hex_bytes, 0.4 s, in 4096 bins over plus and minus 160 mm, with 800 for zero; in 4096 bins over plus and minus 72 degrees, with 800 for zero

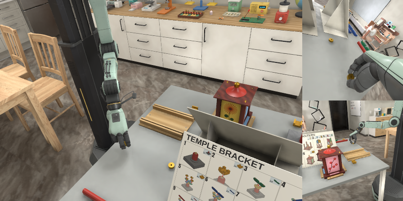R -205 771 730, 0 100 -1, 13 -1 -99, 17, tips 19 37 149, 31 72 150, 8 74 149, -13 50 68. Base. Camera 824, -7 60 80, 99 11 0

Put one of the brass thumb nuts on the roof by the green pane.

9D463659F7EB81664AFCA80582C7E67F87DC7EB7F57EC7F98008187F9800800800
